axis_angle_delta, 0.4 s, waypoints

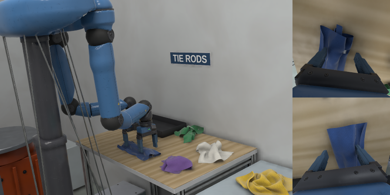R 378 -65 893, 0 0 -100, -100 2 0, 86. L 381 73 893, 0 0 -100, 100 -2 0, 86. Base. Camera -632 -1452 1544, 58 78 -22, 79 -61 -9

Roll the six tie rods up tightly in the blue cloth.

right position: 0.0 0.0 -1.2; rotation: -0.25 -0.97 -0.07 0.7
left position: 0.0 0.0 -1.2; rotation: -0.21 -0.98 -0.02 0.6
base: 0.0 0.0 0.0
